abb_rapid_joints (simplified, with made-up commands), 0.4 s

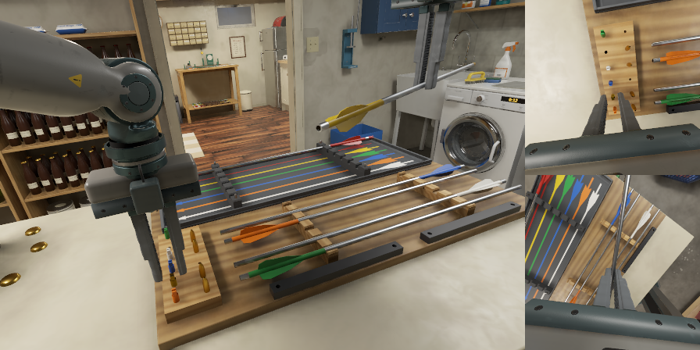R joints 142 61 -124 108 -64 95 119, 502 -401 285, 0 0 -100, -98 -21 0, 8. L joints 110 23 -116 104 -76 68 62, 579 78 73, 0 0 -100, -21 -98 0, 24. Torso joints 711. Base. Camera 202 128 373, 78 -47 -42, -54 -84 -7
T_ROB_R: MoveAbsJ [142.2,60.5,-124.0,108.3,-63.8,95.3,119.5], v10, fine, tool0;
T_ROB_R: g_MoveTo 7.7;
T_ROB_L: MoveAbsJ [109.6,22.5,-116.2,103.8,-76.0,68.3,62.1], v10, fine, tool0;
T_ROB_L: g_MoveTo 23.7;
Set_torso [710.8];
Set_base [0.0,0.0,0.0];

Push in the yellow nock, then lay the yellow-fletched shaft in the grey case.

T_ROB_R: MoveAbsJ [144.2,59.7,-127.1,108.3,-62.9,93.6,142.7], v40, fine, tool0;
T_ROB_R: g_MoveTo 0.0;
T_ROB_L: MoveAbsJ [107.8,22.1,-117.2,103.9,-78.2,66.8,63.3], v60, fine, tool0;
Set_torso [712.0];
Set_base [0.2,-0.1,0.0];
